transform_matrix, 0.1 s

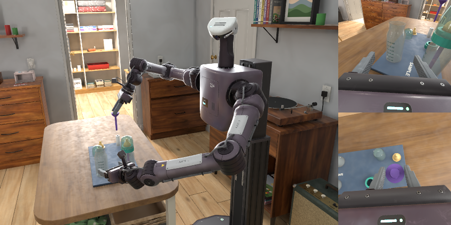R 507 -369 219, 57 -7 -82, -11 -99 1, 42. L 605 0 87, 32 -93 -21, -95 -32 0, 88. Base. Camera 739 1116 698, -33 -89 -32, -94 35 -3
right matrix: 0.816 -0.106 0.568 0.507 -0.084 -0.994 -0.066 -0.369 0.571 0.007 -0.821 0.219; gripper: 0.042
left matrix: 0.067 -0.946 0.318 0.605 -0.196 -0.324 -0.925 0.000 0.978 0.000 -0.207 0.087; gripper: 0.088
base: 0.000 0.000 0.000

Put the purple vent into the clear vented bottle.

right matrix: 0.819 -0.071 0.569 0.518 -0.056 -0.997 -0.045 -0.345 0.571 0.005 -0.821 0.240; gripper: 0.041
left matrix: 0.067 -0.946 0.317 0.605 -0.196 -0.325 -0.925 0.000 0.978 0.000 -0.207 0.087
